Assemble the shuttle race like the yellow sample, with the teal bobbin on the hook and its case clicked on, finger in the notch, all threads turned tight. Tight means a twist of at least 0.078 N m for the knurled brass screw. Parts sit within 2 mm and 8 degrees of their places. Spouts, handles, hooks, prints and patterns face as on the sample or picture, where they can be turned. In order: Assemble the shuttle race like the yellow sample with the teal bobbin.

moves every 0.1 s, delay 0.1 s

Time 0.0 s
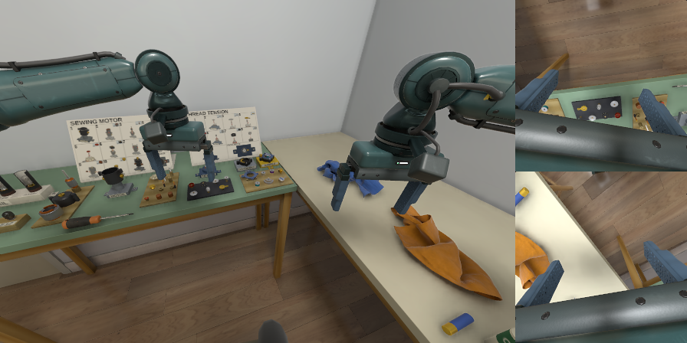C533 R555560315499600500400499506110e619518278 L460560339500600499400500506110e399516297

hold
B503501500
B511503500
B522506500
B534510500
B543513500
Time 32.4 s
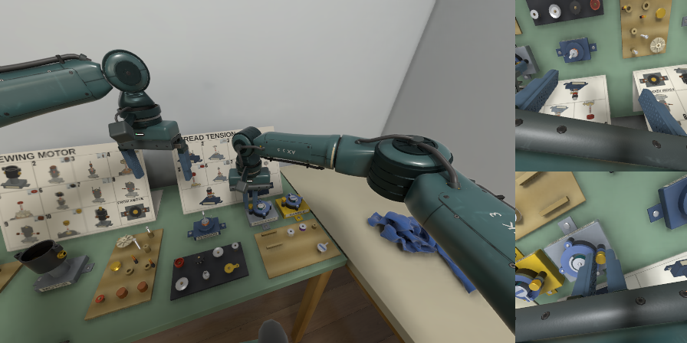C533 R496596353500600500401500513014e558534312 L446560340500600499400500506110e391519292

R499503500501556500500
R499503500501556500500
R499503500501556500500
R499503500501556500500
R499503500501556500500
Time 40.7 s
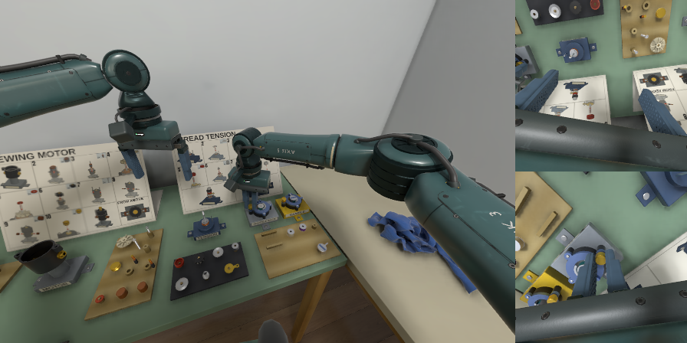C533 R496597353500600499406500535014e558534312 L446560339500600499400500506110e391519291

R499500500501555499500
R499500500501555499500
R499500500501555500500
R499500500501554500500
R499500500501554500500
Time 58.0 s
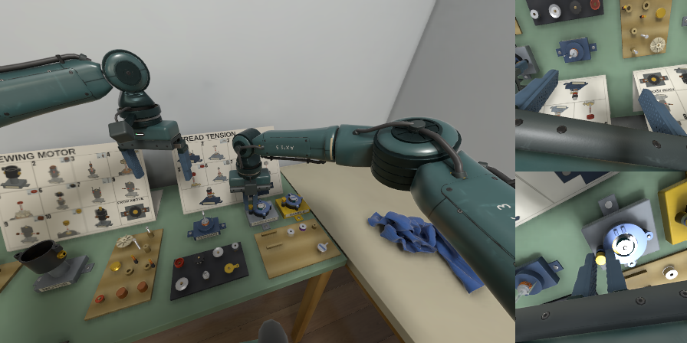C533 R496597353500600499600500505014e556528311 L446560339500600499400500506110e391519291

R499499501502546499500
R500499501502554499500
R500499501501556499500
R500499501501556500500
R500499501501555499500e495489496
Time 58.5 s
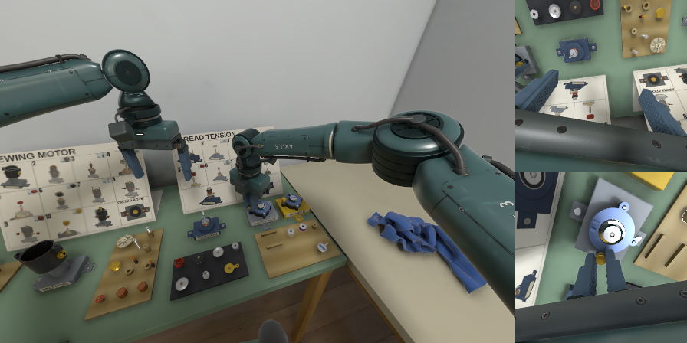C533 R496597353500600499568500426014e555525310 L446560339500600499400500506110e391519291

R500499501501555499500
R500499501501552499500
R500500500500500500500
hold
hold
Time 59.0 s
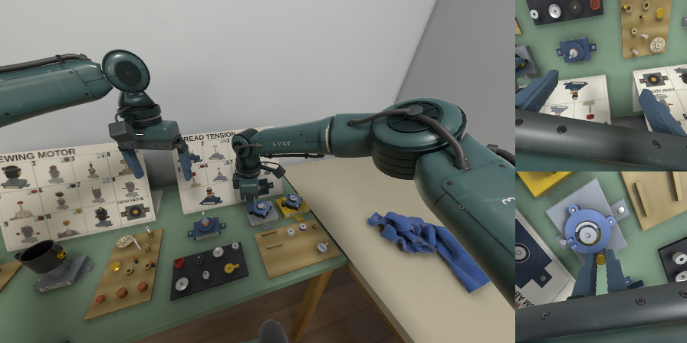C533 R496597353500600500521500402014e554523309 L446560339500600499400500506110e391519291

hold
hold
R500500500500501500500
R500500500500508500500
R500500500500516500500
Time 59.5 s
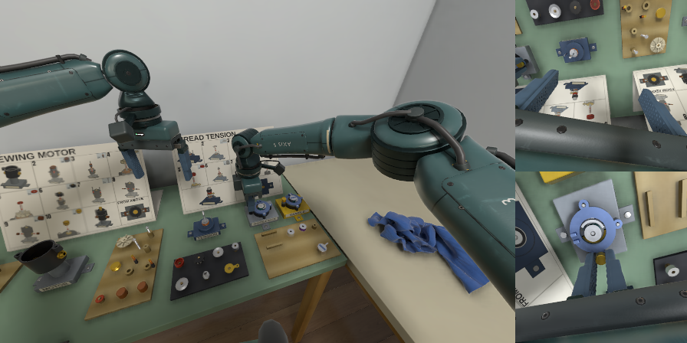C533 R496597353500600500520500402014e554523309 L446560339500600499400500506110e391519291

R500500500500518500500
R500500500500516500500
R500500500500510500500
hold
hold
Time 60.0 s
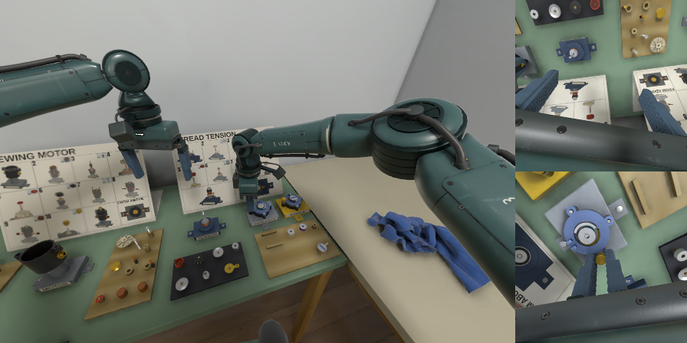C533 R496597353500600500499500400014e553522309 L446560339500600499400500506110e391519291

R500500500500501500510
R500500500500501500508
hold
hold
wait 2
R501492499500499500500
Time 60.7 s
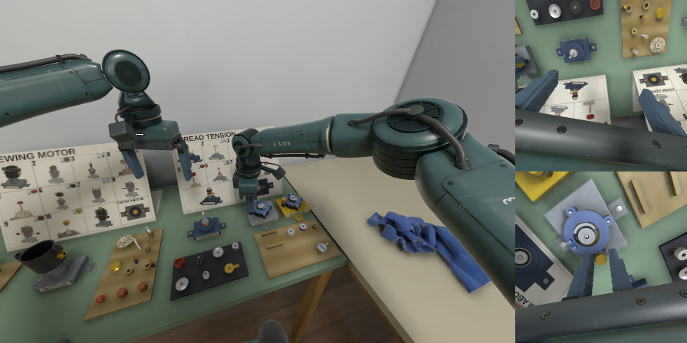C533 R496597353500600500498500400022e553522309 L446560339500600499400500506110e391519291

R504485497500497500505
R518485490500493500500
R533491481500488500510
R544497474499485500500
R548500470499484500506
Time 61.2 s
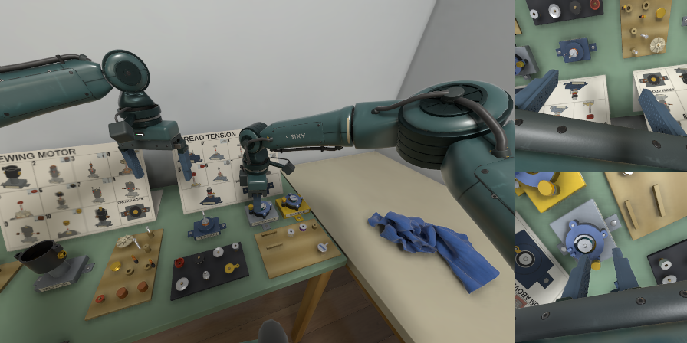C533 R503592349500600500508500400032e562516307 L446560339500600499400500506110e391519291

R550502469499483500500
R550502470500483500500
R550502470500483500500
R548503471499483500500e547496475
R545506473499484500500
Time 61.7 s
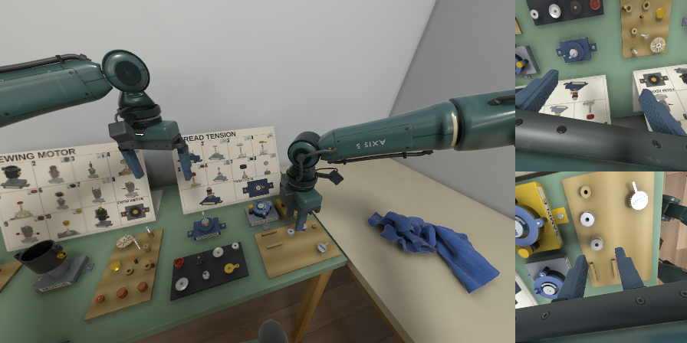C533 R529592333500600501538501407038e590511298 L446560339500600499400500506110e391519291

R536509478499487500500
R522513486499490500500
R508516495499493499500
R502513499
R500507501
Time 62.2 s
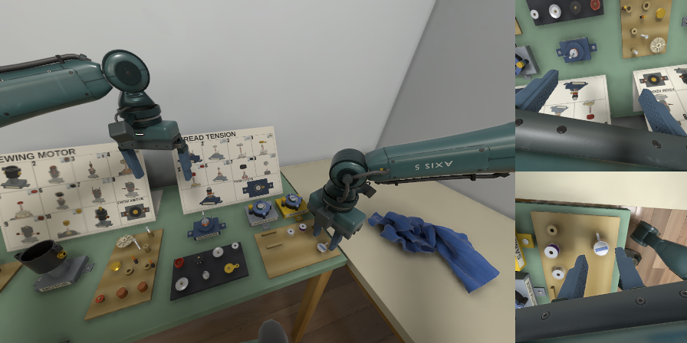C533 R545599324500600499558500418038e605514291 L446560339500600499400500506110e391519291

R500503501
hold
R500500500
hold
R500500500501500500495
R500503499
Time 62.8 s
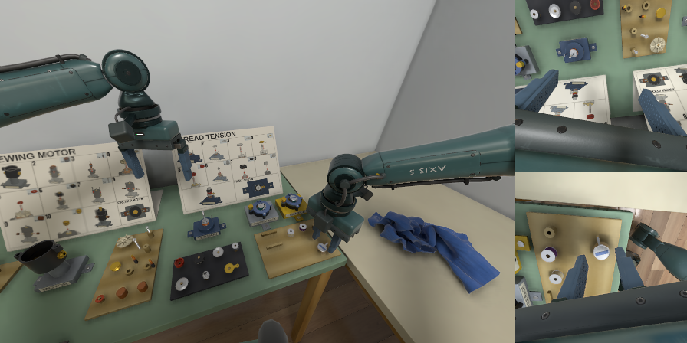C533 R545600324500600499558499418038e605514291 L446560339500600499400500506110e391519291

R500507499500500500493
R500509499
R500509500
R500506500
R499504500
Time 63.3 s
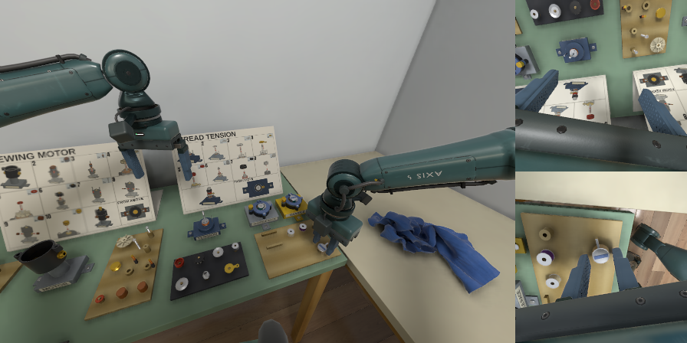C533 R545603324500600500558500418031e604516292 L446560339500600499400500506110e391519291

hold
R500500500
hold
R500500500501501500469
R500500500
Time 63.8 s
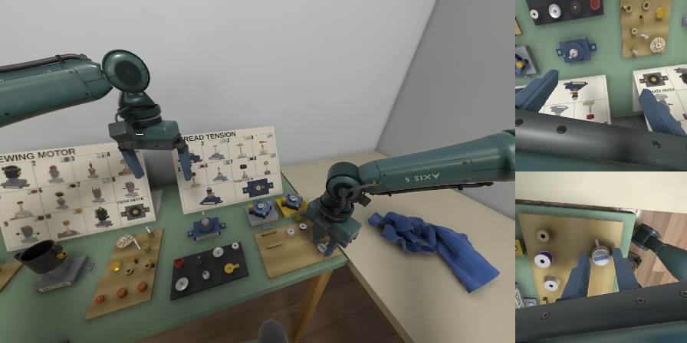C533 R545604324500600500557500418031e604516292 L446560339500600499400500506110e391519291

R500500500500500500500
hold
hold
hold
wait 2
R500492500500499500500
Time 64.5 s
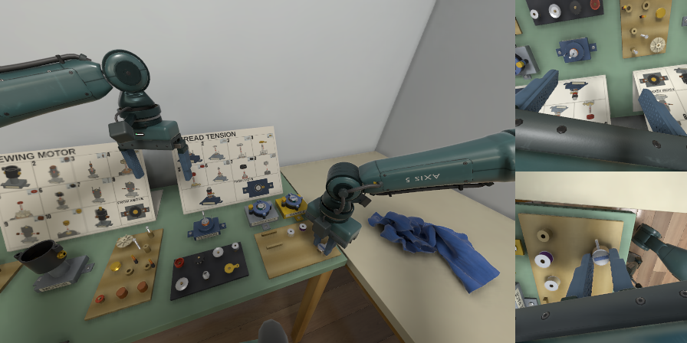C533 R545604324500600500557500418023e604516292 L446560339500600499400500506110e391519291

R498484502500496500500
R489479509500486498500
R478479518500476496500
R466482526499470495500
R460487531499467495500
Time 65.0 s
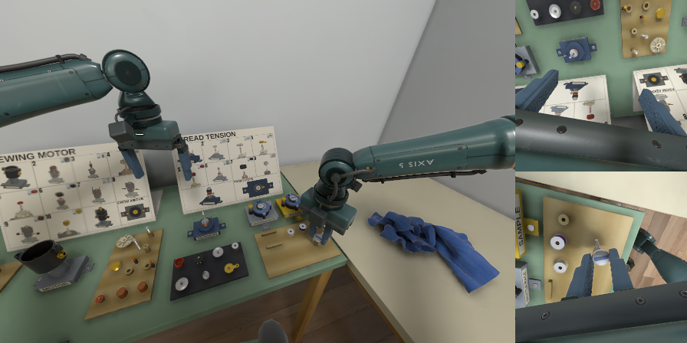C533 R538595329504600501576498434023e596513297 L446560339500600499400500506110e391519291

R458490533498466495500e450503524
R459491533498466495500
R458491533498466495500
R459492532497467495500
R461494531497469495500
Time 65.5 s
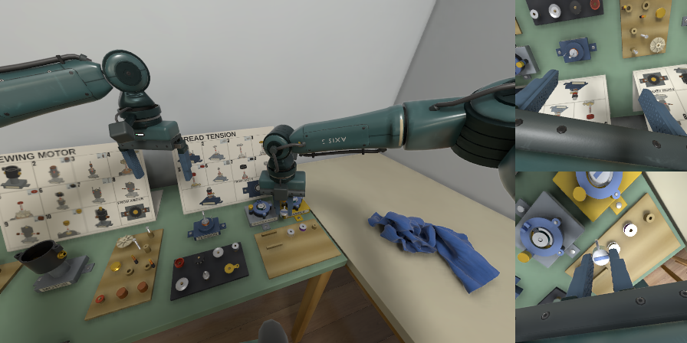C533 R516590346513599501599487491023e568518307 L446560339499600499400500506110e391519291

R467498526497473495500
R478504518498480496500
R489508510499487498500
R497509504499493499500
R500507501
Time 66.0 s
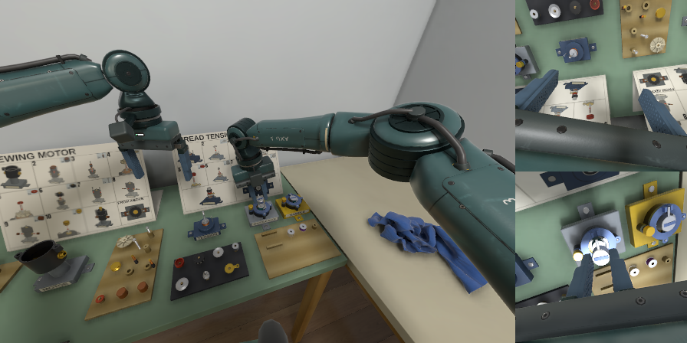C533 R503591355519598502594481529023e552525309 L446560339500600499400500506110e391519291

hold
R500501500
hold
hold
R500503500
R500505499
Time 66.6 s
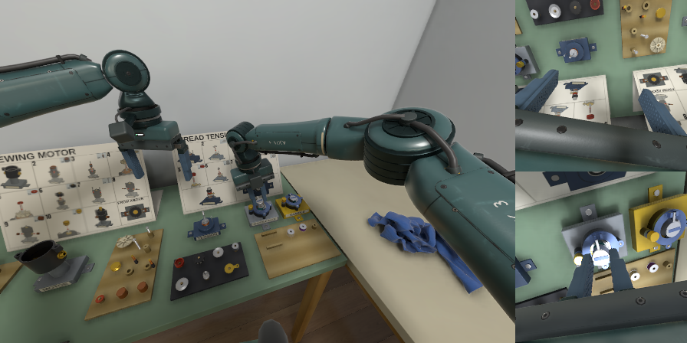C533 R503593355519598502594481530023e552525310 L446560339500600499400500506110e391519291

R500505499
R501504500
R502502501
R503501501
hold
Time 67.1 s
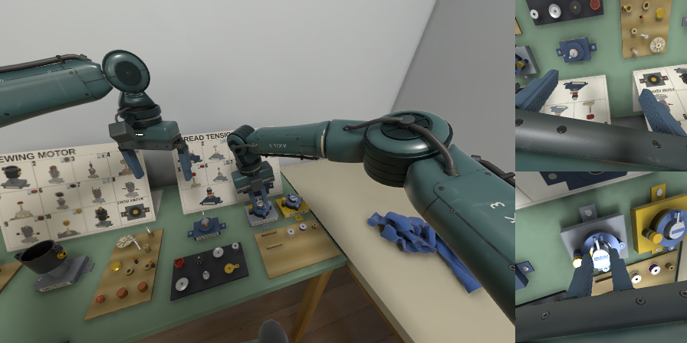C533 R504595355519598502594481530023e552526310 L446560339500600499400500506110e391519291

R502500500501501501500
R502500500500501504500
R501501500499500507500
R501502500498500509500
R501502500499500509500
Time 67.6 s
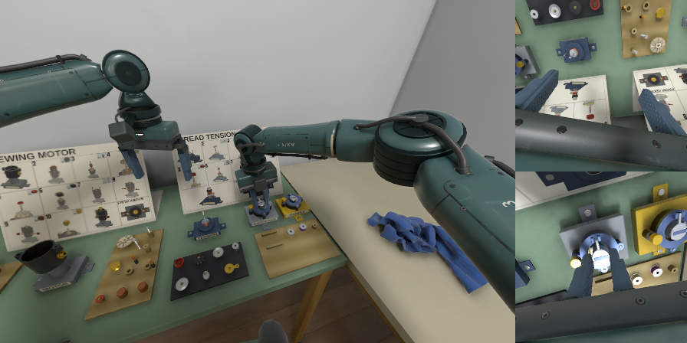C533 R505595355510599501595490529023e558526310 L446560339500600499400500506110e391519291

R500501500
R498501500500500502500
hold
R497502499
R499502499499500502500
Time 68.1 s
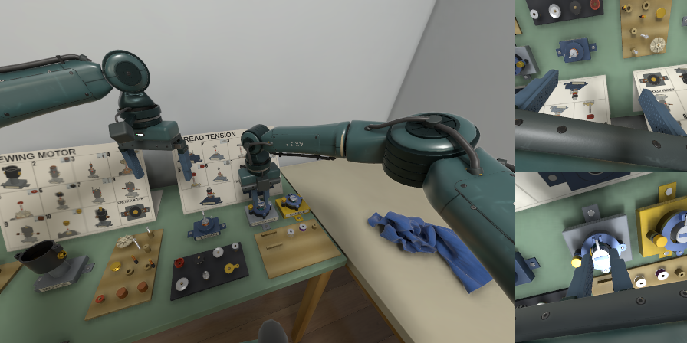C533 R504595355505600501596495529023e560527310 L446560339500600499400500506110e391519291

R501502500499500504500
R502502501500500504500
R501503500500500503500
hold
hold
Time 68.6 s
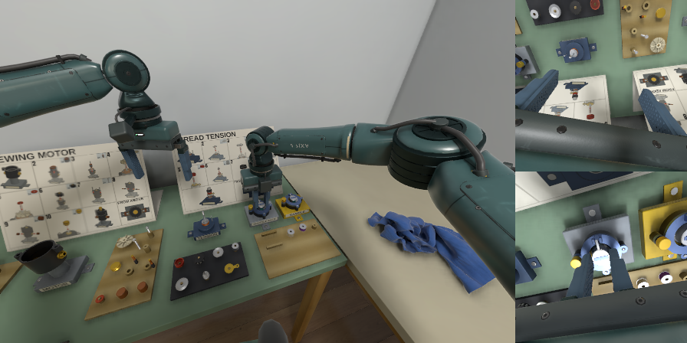C533 R504596355500600500596500529023e563528310 L446560339500600499400500506110e391519291

hold
R500501500
R500503500500502500500
R500505500
R501507500
R501510500
R501513500
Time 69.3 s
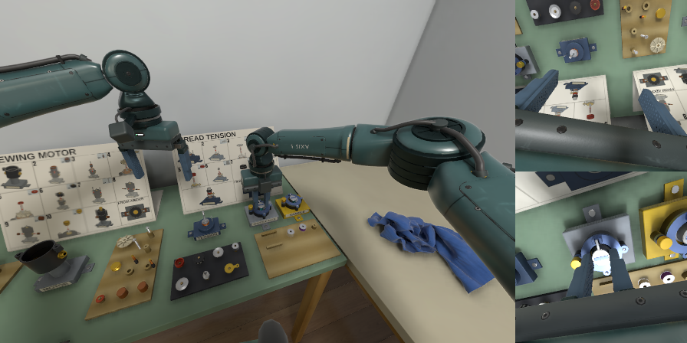C533 R504597356499600501596501527023e564528311 L446560340500600500400500506110e391519292

R501514500
hold
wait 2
R500511500
R500508500
R500505500
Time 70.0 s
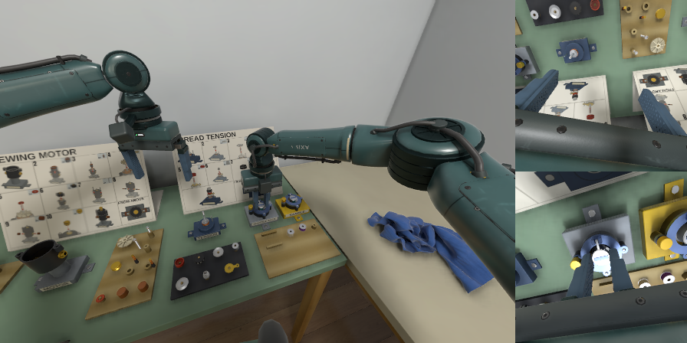C533 R504597356499600501596501527023e564528311 L446560340500600499400500506110e391519292

R500503500
R500500500
R500498500
hold
R500498500
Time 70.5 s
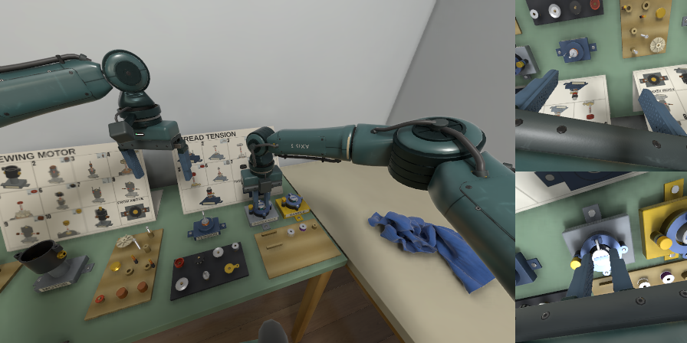C534 R504597355499600500596500527023e564528310 L446560339500600499400500506110e391519291

hold
hold
R500500500
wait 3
R500500500500500500510
R500499500500500500507
hold
hold
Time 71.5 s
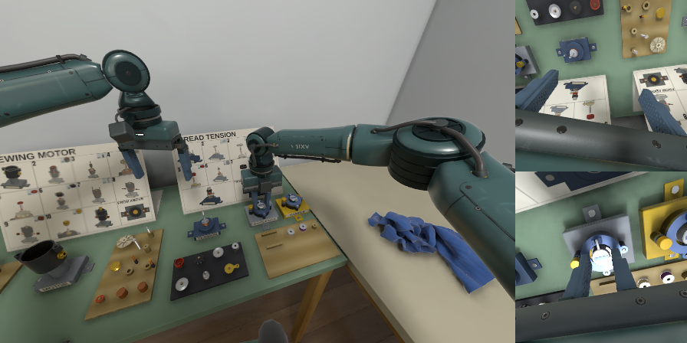C533 R504597355499600500596501527030e564528311 L446560339500600499400500506110e391519291

R500497500
R500491500
R500480499500500500514
R501468498
R502460496500500500516
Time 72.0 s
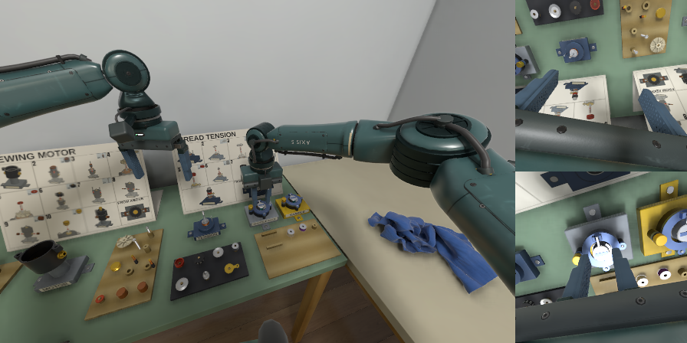C533 R504591355499600500596500527037e564524310 L446560339500600499400500506110e391519291

R503459493
R502464492
R502473494
R501483496
R501493498
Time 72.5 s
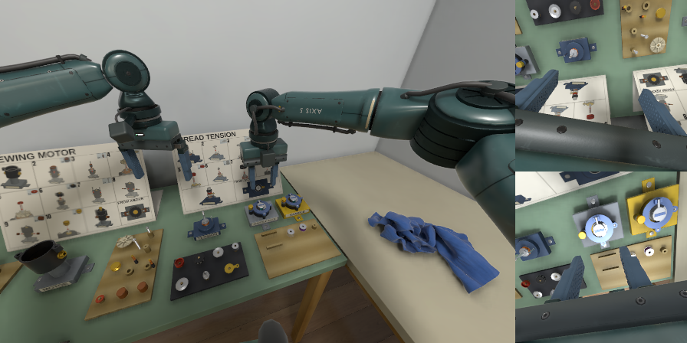C533 R506573352499600501596501527049e566516307 L446560339500600499400500506110e391519291

hold
hold
hold
hold
hold
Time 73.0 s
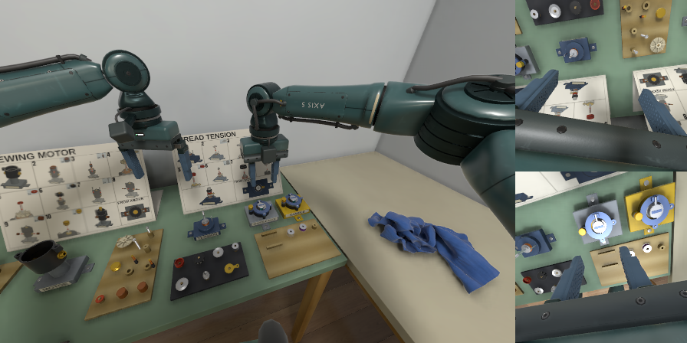C533 R506572352499600500596500527049e566516307 L446560339500600499400500506110e391519291

hold
hold
hold
hold
hold
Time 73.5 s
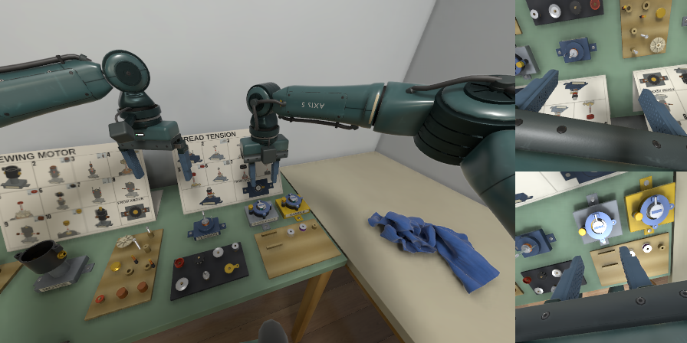C533 R506572352499600500596500527049e566516307 L446560339500600499400500506110e391519291

done
